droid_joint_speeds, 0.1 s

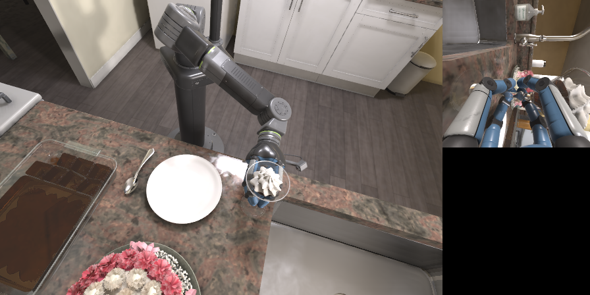R joints -144 -63 -119 81 37 -72 -26, 776 -161 986, 73 -66 -17, -38 -60 70, 9, tips 0 -12 146, 13 0 145, 0 12 146, -12 0 146. Camera 884 -366 1493, -46 32 -83, 48 88 8

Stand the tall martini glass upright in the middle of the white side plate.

[0.01, 0.04, 0.04, -0.01, 0.05, 0.01, -0.06, 0.92, 0.000, 0.000, 0.000, 0.000, 0.000, 0.000, 0.000, 0.000, 0.000, 0.000, 0.000, 0.000]
